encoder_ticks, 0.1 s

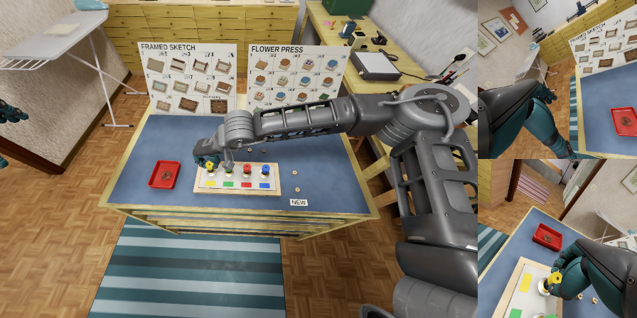R joints 103 42 -107 111 -98 45 -155, 518 -48 951, 0 0 -100, 66 75 0, 18, tips 15 29 124, 23 61 125, 6 64 125, -10 43 56. L joints 99 53 -61 98 75 -98 40, 560 272 1213, 0 0 -100, -100 0 0, 96, tips 15 12 123, 21 -106 124, 4 -106 125, -13 -107 122. Torso joints 521. Base. Head -24 58. Camera 223 -28 1431, 49 -22 -85, -41 -91 0
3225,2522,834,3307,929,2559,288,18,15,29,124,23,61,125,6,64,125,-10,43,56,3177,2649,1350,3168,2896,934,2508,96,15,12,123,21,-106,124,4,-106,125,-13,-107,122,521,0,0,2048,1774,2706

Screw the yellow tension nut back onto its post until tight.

3221,2522,832,3307,922,2556,291,3,17,50,117,22,52,122,6,53,121,-10,43,56,3177,2649,1350,3168,2896,934,2508,96,15,12,123,21,-106,124,4,-106,125,-13,-107,122,521,0,0,2048,1774,2706
